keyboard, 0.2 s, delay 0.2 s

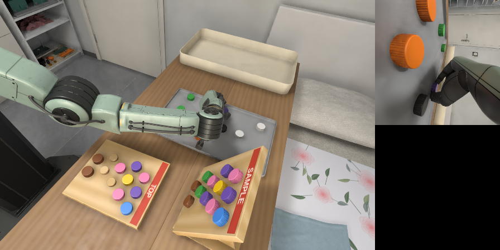R 167 555 552, 70 58 43, -50 -3 86, 14, tips 19 32 149, 21 77 150, 8 52 89, -13 48 79. Base. Camera 574, 4 76 65, 100 -5 0

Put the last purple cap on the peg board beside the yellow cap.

> a9 r12 s7 e1 x14 thumb 0 1 0 middle 0 0 -4 ring 0 0 -3
